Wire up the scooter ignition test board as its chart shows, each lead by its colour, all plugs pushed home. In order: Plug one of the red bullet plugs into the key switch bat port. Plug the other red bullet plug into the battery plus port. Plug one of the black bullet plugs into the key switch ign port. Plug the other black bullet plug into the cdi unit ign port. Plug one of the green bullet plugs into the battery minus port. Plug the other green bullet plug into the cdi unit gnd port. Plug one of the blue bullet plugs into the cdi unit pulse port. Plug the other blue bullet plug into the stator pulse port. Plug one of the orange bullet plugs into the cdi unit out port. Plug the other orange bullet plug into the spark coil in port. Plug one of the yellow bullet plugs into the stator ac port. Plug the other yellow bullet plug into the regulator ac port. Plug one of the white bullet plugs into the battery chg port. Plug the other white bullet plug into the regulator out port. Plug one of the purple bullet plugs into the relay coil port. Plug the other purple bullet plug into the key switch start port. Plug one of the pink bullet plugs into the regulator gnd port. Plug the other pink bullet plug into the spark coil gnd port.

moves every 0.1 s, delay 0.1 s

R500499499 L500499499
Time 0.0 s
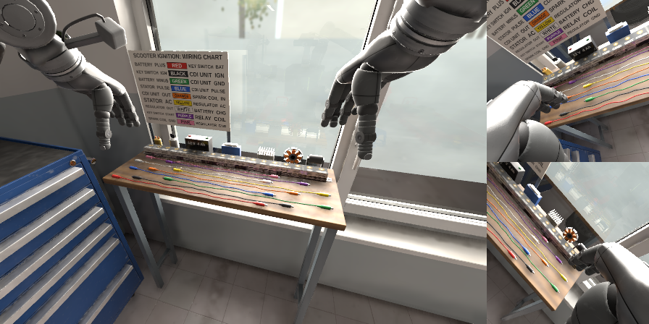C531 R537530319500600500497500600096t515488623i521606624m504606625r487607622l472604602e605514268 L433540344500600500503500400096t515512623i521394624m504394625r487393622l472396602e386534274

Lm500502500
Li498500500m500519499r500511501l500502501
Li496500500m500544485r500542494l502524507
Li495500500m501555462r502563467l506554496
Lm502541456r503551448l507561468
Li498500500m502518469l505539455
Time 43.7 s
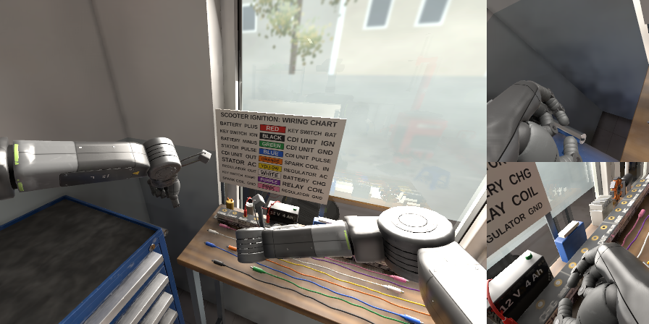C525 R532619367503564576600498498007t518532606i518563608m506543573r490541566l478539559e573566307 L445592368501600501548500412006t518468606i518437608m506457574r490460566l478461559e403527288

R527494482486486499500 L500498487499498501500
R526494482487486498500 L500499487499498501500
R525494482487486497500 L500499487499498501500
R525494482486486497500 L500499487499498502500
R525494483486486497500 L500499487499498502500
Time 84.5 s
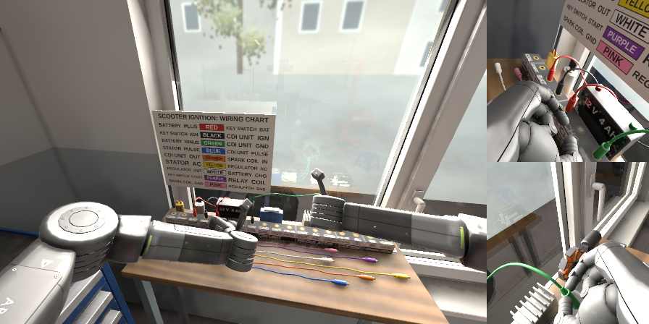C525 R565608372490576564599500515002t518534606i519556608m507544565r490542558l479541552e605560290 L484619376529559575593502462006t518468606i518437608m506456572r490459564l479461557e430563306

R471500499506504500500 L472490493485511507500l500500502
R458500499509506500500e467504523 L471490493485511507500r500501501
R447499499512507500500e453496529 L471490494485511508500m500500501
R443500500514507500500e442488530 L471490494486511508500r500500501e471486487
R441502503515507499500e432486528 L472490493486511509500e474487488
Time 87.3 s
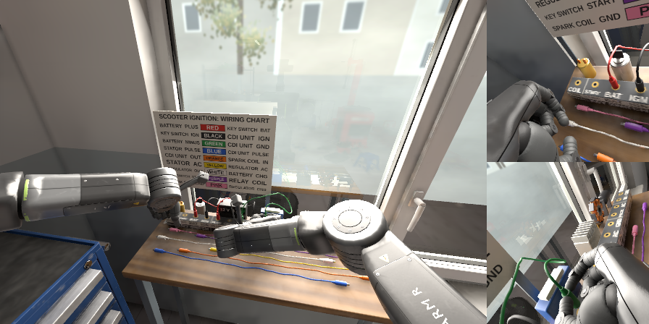C525 R518619384508544589600497492002t517534606i519557608m507545564r490543557l478541552e548566310 L445608365507600505558500418006t517468607i518438608m506456574r490460566l478461559e398539290

R502504500
R502504499500500502500
R501504499
R501504499
R501503499
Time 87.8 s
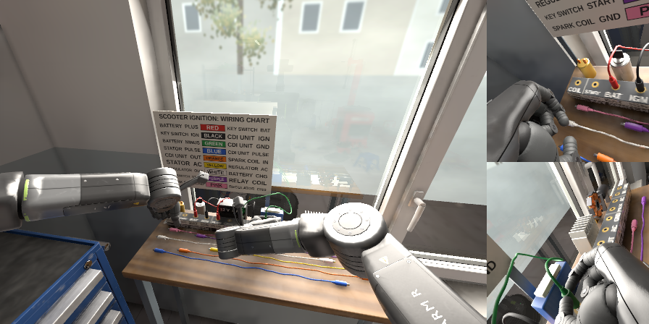C525 R518621384507544590600499492002t517534606i519557608m507545564r490543557l478541552e548567310 L445608365507600505558500418006t517468607i518438608m506456574r490460566l478461559e398539290

R501502499m500499501
Rt500504498i500496498
Rt500505498i500495498m500500499r500500499l501501499
Rt501506497i501494497
Rt500507497 L501499499
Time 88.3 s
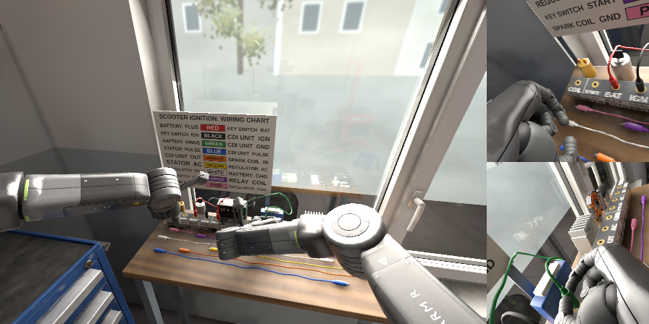C525 R518622384507544590600499492002t518534606i519557608m507544564r490543557l478541552e548567310 L445608365507600505558500418006t517468607i518438608m506456574r490460566l478461559e398539290

Rt501512494i502489494
R500501498t501518490i503484490
Ri504484489
R499502497t502519489i504483489
R499503497500500500500m500500499
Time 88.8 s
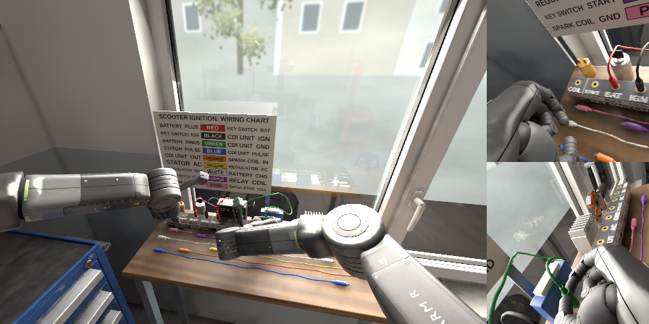C525 R518622384507544590600499492001t518535606i518557608m507545564r490543557l479542551e547568310 L445608365507600505558500418006t517468607i518438608m506456574r490460566l478461559e398539291

R499504497
R499505498
R499506498
R499507498
R498507498
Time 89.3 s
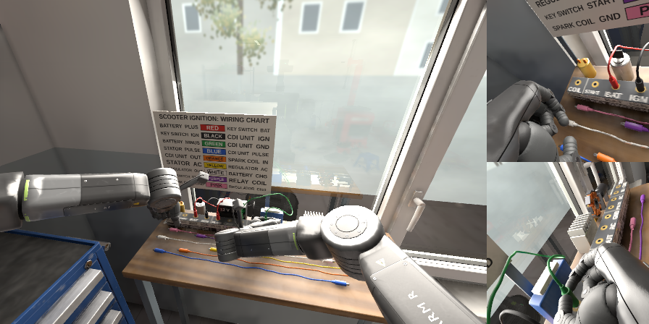C525 R518623384508543590600499492000t519536606i518557608m507545563r490543557l479542551e547568310 L444608365507600505558500418006t517468607i518438608m506456574r490460566l478461559e398539291

R498508497
R498509497
R498509498t499517490i504481487
R497509498
hold
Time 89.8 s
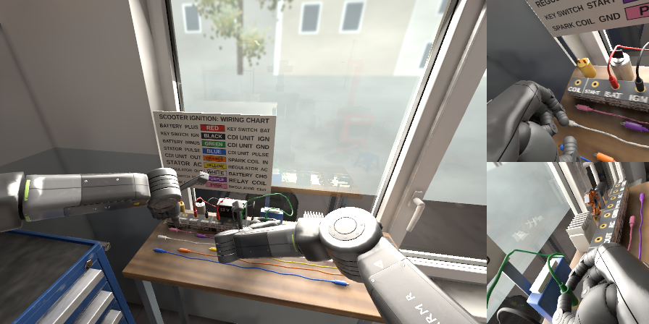C525 R517624384508543590600499492000t520536606i519557609m507545563r490543556l479542551e546570310 L444608365507600505558500418006t517468607i518438608m506456574r490460566l478461559e398540291

R498506498
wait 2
R499504498t499508496i502490494 L499498498
R499503498t500500499i500499500 L497497497
R500501498500500500500t500499500i499501500 L493496494499500501500
R501499498t500498500i499502500 L490495492
